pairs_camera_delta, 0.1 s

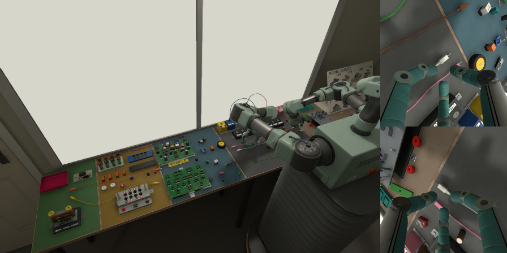R 731 2 1522, 52 49 69, -78 61 16, 26, tips 0 -21 147, 18 11 146, -18 11 147. L 347 100 1423, -49 76 43, -80 -19 -57, 25, tips 0 20 146, 18 -10 147, -18 -10 147. Base. Camera 1099, -2 -74 -67

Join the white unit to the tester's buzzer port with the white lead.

R: position x=+1 y=+2 z=+1 rotation rx=+0.2 ry=+0.3 rz=-0.3 grip=+1 thumb thumb_x=+0 thumb_y=+0 thumb_z=+0 index index_x=+0 index_y=+0 index_z=+0 middle middle_x=+0 middle_y=+0 middle_z=+1 | L: position x=+0 y=+3 z=+1 rotation rx=-0.1 ry=+0.0 rz=+0.0 thumb thumb_x=+0 thumb_y=-1 thumb_z=+0 index index_x=+0 index_y=+0 index_z=+0 middle middle_x=+0 middle_y=+0 middle_z=-1 | base forward=+0 left=+0 turn_left=+0.0
